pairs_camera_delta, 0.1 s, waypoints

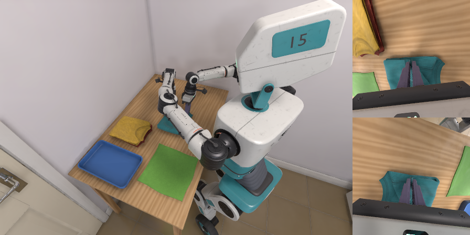R 67 -6 1129, -9 83 54, -37 48 -80, 7. L -62 -42 1166, -9 83 55, 37 -48 79, 7. Base. Camera 1662, -1 -68 -74

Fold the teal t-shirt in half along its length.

R: position x=+1 y=+0 z=+5 rotation rx=-0.1 ry=-0.1 rz=+0.1 grip=-1 | L: position x=+2 y=+0 z=+5 rotation rx=-0.3 ry=-0.3 rz=+0.4 grip=-1 | base forward=+0 left=+0 turn_left=+0.0
